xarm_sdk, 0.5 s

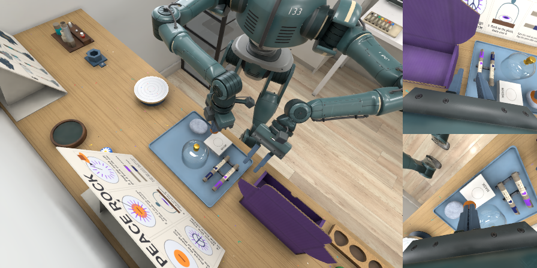R 502 -17 86, -1 -1 -100, 69 73 -1, 1. L 566 140 83, 67 -22 -71, -31 -95 0, 30. Base. Camera 925 64 743, -50 -14 -86, -43 90 10
right.set_servo_cartesian([501.6, -17.4, 86.1, -179.4, 0.2, 136.5])
right.set_gripper_position(7)
left.set_servo_cartesian([565.9, 140.0, 82.8, -179.7, -44.8, -18.3])
left.set_gripper_position(231)
base.move(0.0, 0.0, 0.0)

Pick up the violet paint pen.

right.set_servo_cartesian([489.0, -59.5, 88.5, -179.5, 0.2, 98.9])
right.set_gripper_position(3)
left.set_servo_cartesian([570.0, 128.8, 78.8, -179.7, -44.8, -18.3])
base.move(-0.3, -0.1, 0.0)
